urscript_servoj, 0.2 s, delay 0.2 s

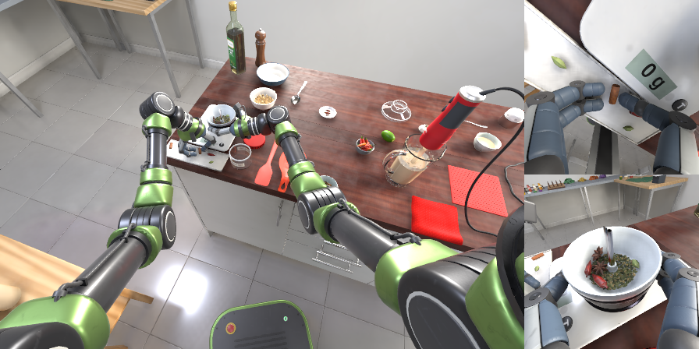R joints -6 36 56 73 -77 19, 787 36 59, 71 61 -35, 65 -76 0, 99, tips 0 -57 145, 12 59 147, -12 58 146. L joints -1 38 69 40 -96 108, 693 135 7, 0 -1 -100, 16 -99 0, 17, tips 0 17 130, 12 -17 130, -12 -17 130. Torso joints 633. Base. Head -9 56. Camera 106 -10 696, 55 -8 -83, -15 -99 0
servoj([-0.1127, 0.6295, 0.9808, 1.2800, -1.3462, 0.3354]) # right
rq_move(55) # right
set_thumb([0.000, -0.057, 0.145]) # right
set_index([0.012, 0.059, 0.147]) # right
set_middle([-0.012, 0.058, 0.146]) # right
servoj([-0.0254, 0.6587, 1.1984, 0.6936, -1.6732, 1.8920]) # left
rq_move(221) # left
set_thumb([0.000, 0.017, 0.130]) # left
set_index([0.012, -0.017, 0.130]) # left
set_middle([-0.012, -0.017, 0.130]) # left
set_torso([0.633])
set_base([0.000, 0.000, 0.0000])
set_head([-0.1488, 0.9790])

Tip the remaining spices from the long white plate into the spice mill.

rq_move(85) # right
set_thumb([0.000, -0.028, 0.145]) # right
set_index([0.012, 0.035, 0.147]) # right
set_middle([-0.012, 0.034, 0.147]) # right
servoj([-0.0263, 0.6587, 1.1947, 0.6917, -1.6709, 1.8908]) # left
rq_move(217) # left
set_thumb([0.000, 0.019, 0.131]) # left
set_index([0.012, -0.016, 0.130]) # left
set_base([0.000, 0.000, -0.0001])
